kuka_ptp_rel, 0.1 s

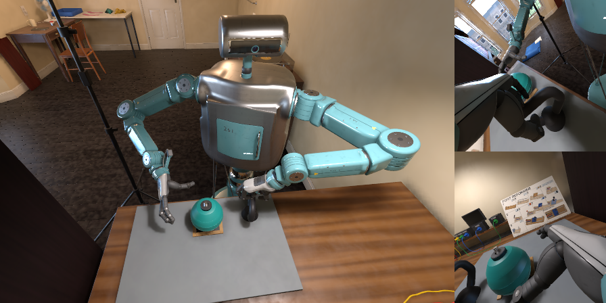R joints 40 65 -64 122 25 -9 107, 443 -112 918, 1 91 -41, 100 -1 0, 96, tips 15 -36 106, 21 130 107, 4 130 108. L joints 102 56 -106 131 85 -42 -4, 368 116 931, 0 0 -100, -21 98 0, 25, tips 16 -19 107, 16 -74 108, 6 -44 74. Torso joints 282. Base. Camera 820 150 1566, -71 -21 -67, -29 96 1

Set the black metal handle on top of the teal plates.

L: GRIP(19.6)
L: SET_thumb({thumb_x 0.0, thumb_y -1.0, thumb_z 0.8})
L: SET_index({index_x 0.1, index_y 1.0, index_z 0.0})
